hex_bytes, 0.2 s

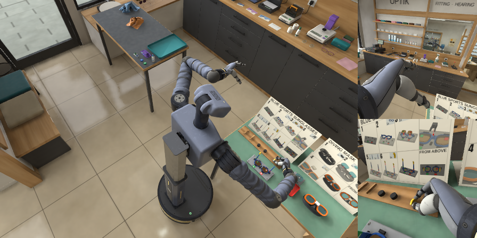R 721 1495 643, -44 70 57, 79 0 62, 0, tips 15 35 124, 16 56 126, 7 44 66, -9 40 59, -21 39 53. L 397 969 986, 82 57 1, -24 36 -90, 96, tips 15 12 123, 21 -106 124, 4 -106 125, -13 -107 122, -28 -104 102. Base. Camera 2372, 1 83 55, 100 -1 0

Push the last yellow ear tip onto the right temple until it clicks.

89E7D9765800800800FF480080080080080080080080080080280B7F47FF80D7F4800800800800800800000800800800800800800800800800800800800800800800800800800
